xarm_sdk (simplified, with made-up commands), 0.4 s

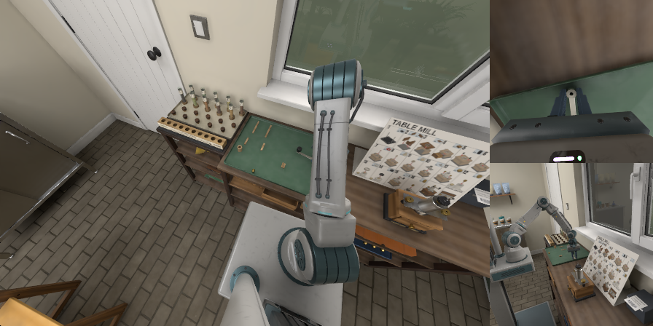R 539 -12 22, 0 0 -100, -98 21 0, 19. Base. Camera -13 174 755, 47 18 -87, 35 -94 0
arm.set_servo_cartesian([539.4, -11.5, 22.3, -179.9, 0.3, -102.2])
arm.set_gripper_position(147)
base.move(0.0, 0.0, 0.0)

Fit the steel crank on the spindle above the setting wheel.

arm.set_servo_cartesian([526.0, -43.0, 90.1, -179.8, 0.2, -84.4])
arm.set_gripper_position(0)
base.move(0.0, -0.1, 0.0)
